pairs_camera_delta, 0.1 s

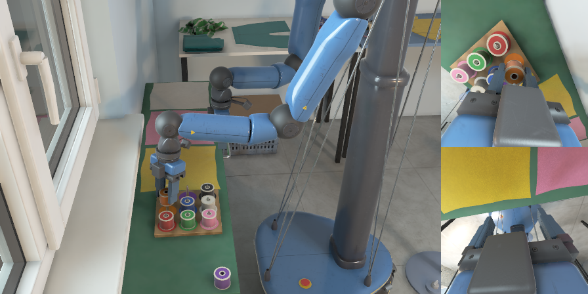R 3 -34 1619, 0 83 55, -7 -55 83, 94. L -155 138 1347, -9 89 46, -75 -36 56, 40. Base. Camera 1682, 0 -83 -55

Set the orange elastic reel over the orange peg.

R: position x=+0 y=+0 z=+0 | L: position x=+0 y=+4 z=+3 rotation rx=+0.0 ry=+0.0 rz=+0.1 grip=-3 | base forward=+0 left=+0 turn_left=+0.0
